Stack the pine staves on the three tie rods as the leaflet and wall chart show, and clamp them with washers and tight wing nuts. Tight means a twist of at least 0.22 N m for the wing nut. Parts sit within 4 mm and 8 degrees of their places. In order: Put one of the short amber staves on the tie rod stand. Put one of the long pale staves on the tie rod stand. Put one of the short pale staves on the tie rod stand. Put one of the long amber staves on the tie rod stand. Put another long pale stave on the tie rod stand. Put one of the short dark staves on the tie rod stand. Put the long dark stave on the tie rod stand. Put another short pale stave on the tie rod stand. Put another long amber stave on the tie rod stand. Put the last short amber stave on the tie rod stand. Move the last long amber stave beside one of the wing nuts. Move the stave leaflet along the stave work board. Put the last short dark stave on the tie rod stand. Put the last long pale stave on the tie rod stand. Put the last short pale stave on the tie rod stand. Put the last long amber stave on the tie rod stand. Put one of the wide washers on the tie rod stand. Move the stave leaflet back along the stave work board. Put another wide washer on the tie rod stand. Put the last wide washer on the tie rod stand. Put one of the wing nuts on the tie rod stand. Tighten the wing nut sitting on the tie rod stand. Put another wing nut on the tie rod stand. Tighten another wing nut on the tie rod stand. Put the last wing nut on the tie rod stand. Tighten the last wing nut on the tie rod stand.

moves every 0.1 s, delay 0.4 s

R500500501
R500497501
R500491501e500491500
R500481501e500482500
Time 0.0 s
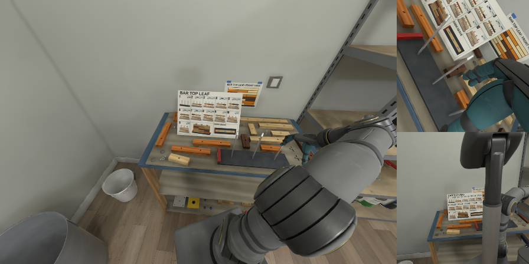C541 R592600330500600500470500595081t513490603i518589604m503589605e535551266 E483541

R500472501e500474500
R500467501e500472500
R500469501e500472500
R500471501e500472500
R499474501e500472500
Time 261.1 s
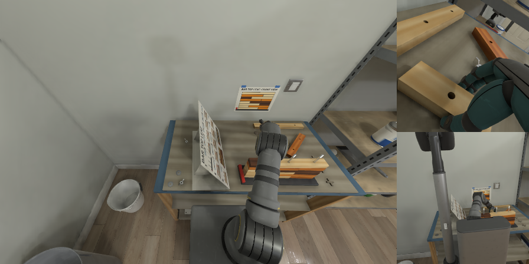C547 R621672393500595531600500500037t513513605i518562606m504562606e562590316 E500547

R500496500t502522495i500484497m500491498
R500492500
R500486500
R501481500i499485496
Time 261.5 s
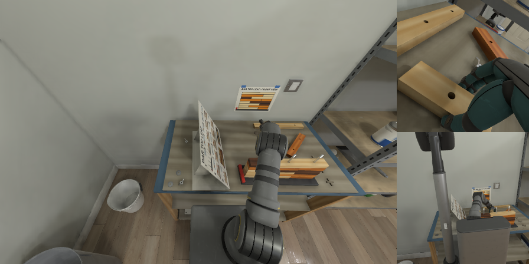C547 R621672393500595531600500500036t513515604i518562605m504563605e562590316 E500547

R501478500
R500477499
R500483499
hold
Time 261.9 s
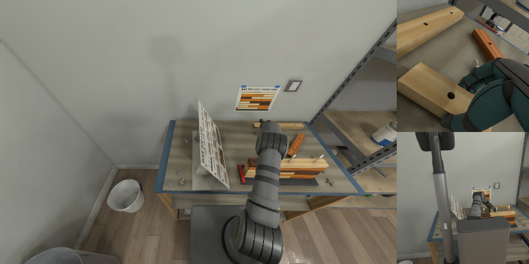C547 R621670393500595531600500500035t513515604i518561606m504562605e562589315 E500547

hold
hold
R500486501
R500471500
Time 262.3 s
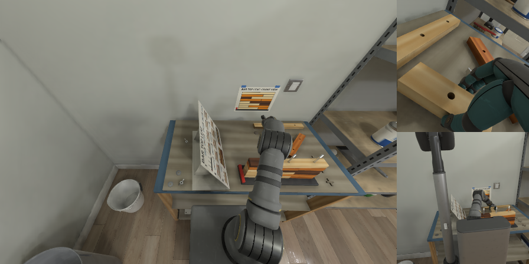C547 R621663393500595531600500500035t513514605i518561605m504562605e562585313 E500547

R500452500
R499441498
R497435495
R496433490e498469477
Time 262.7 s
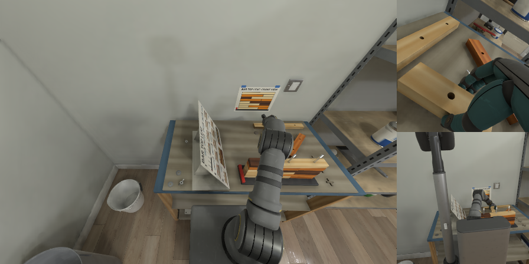C547 R622659393500595531600500500035t513514605i518561605m504562605e562584312 E500547

R493434484
R491435478
R486439471500495501500
R483445464500489501500
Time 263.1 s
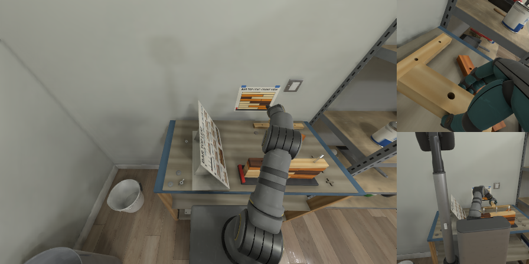C547 R621642392500595531600500500035t513514605i518561605m504562605e561577308 E500547

R480452456500481500500
R480459450500475500500
R482464445499469500500
R487467443499466501500
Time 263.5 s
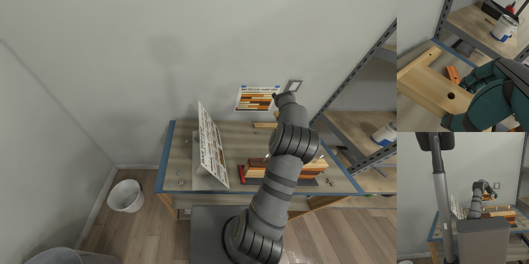C547 R617619383499595531600500504035t513514605i518561605m504562605e558562295 E500547

R499469444500464500500
R511471448500464500500
R526474455501464500500
R537477461501463500500
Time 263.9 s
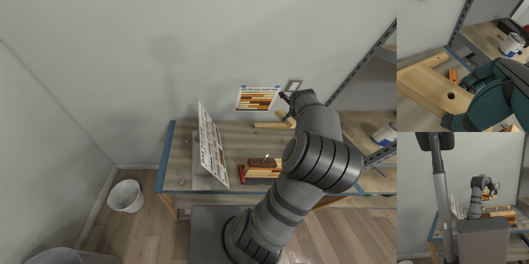C547 R611606366489595529594500535035t513514605i518561605m504562605e552551274 E500547

R548481468502463501500
R554488472502462501500
R557501475502463501500
R555517477501464500500
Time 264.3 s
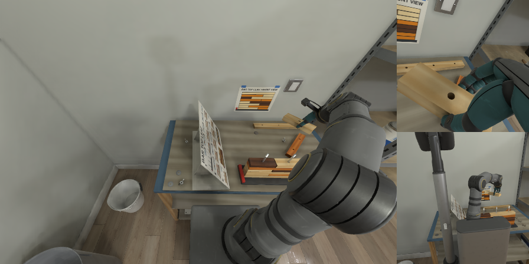C547 R616597349478595522572500570035t513514605i518561605m504562605e551549267 E500547

R546536482501466500500
R534550487501469501500t501523494
R520553493501475501500
R510547496501481501500
